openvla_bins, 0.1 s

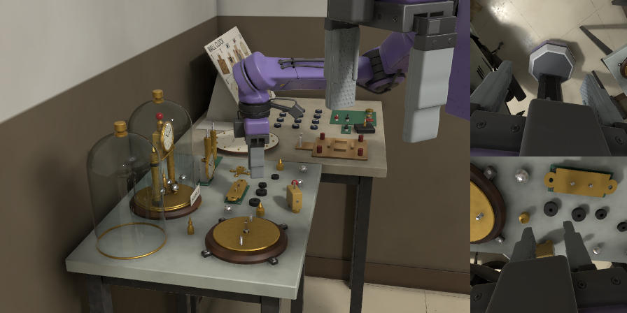R 46 26 1168, 3 93 37, -7 -37 93, 39. L 124 -42 464, 2 93 37, -44 -33 84, 94. Base. Camera 551, -2 -93 -37

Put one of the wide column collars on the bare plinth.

128 135 132 128 128 128 107 128 128 128 128 128 128 255 128 128 128
